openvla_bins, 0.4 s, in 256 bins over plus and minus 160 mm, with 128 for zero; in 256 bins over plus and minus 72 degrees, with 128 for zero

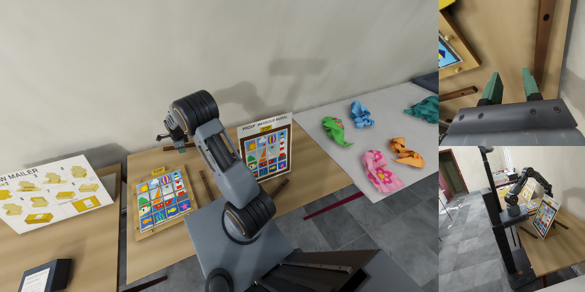R -215 11 838, 0 61 80, -25 -77 59, 38. Base. Camera 753, 0 -60 -80

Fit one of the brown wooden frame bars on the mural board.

158 88 158 128 130 131 104 128 128 128
